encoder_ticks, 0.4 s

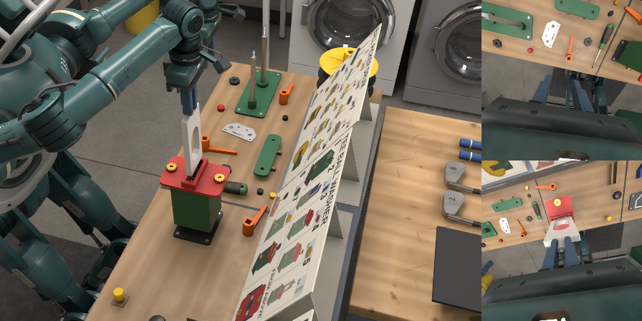R joints 124 7 -91 66 -60 105 -117, 455 2 390, 1 0 -100, 0 -100 0, 13. L joints 112 66 -84 110 -72 111 -132, 381 313 298, 0 1 -100, 0 -100 -1, 39. Torso joints 362. Base. Camera 823 -865 1137, -20 69 -69, 96 29 1
3454,2124,1013,2798,1361,3247,716,13,3320,2803,1096,3304,1230,3316,542,39,362,0,0,2048

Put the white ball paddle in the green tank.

3443,2124,1009,2801,1358,3241,716,0,3320,2803,1096,3304,1230,3316,542,39,362,0,0,2048
